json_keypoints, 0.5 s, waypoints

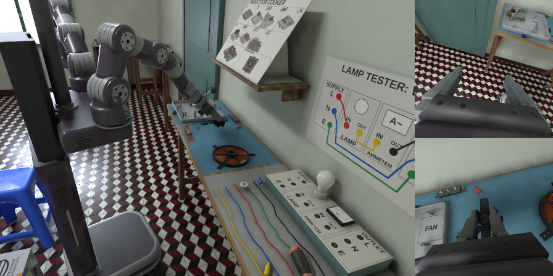R 595 -102 85, 69 -24 -68, -34 -94 -1, 28. L 215 505 141, 74 -13 -66, -19 -98 -2, 94. Base. Camera -139 -994 603, 53 70 -49, 81 -58 5
{"right": {"points": [512.3, -73.0, 167.2, 603.4, -79.3, 85.8, 586.9, -124.7, 85.2]}, "left": {"points": [126.2, 520.5, 219.9, 204.8, 448.9, 140.1, 225.9, 560.9, 141.9]}, "base": [0.0, 0.0, 0.000]}

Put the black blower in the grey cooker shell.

{"right": {"points": [582.3, 59.2, 195.4, 671.1, 48.3, 114.9, 666.1, 29.0, 114.4]}, "left": {"points": [126.3, 520.7, 219.7, 204.9, 449.1, 140.0, 226.0, 561.1, 141.7]}, "base": [-0.1, 0.0, 0.000]}
